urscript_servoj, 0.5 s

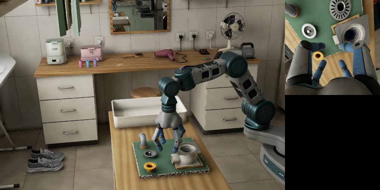R joints 52 -53 26 83 -1 71 -103, 590 -115 939, -1 0 -100, -26 97 0, 66, tips 0 -43 158, 43 0 158, 0 43 158, -43 0 158. Torso joints 530. Base. Camera 1031 1135 1675, -24 -90 -36, -96 26 -3
servoj([0.9017, -0.9330, 0.4517, 1.4565, -0.0089, 1.2396, -1.7963])
rq_move(150)
set_thumb([0.000, -0.043, 0.158])
set_index([0.043, 0.000, 0.158])
set_middle([0.000, 0.043, 0.158])
set_ring([-0.043, 0.000, 0.158])
set_torso([0.530])
set_base([0.000, 0.000, 0.0000])

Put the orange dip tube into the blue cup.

servoj([0.7077, -0.7134, 0.7247, 1.1341, -0.0005, 1.2814, -1.8296])
rq_move(153)
set_thumb([0.000, -0.042, 0.158])
set_index([0.042, 0.000, 0.158])
set_middle([0.000, 0.042, 0.158])
set_ring([-0.042, 0.000, 0.158])
set_base([0.000, 0.000, 0.0001])
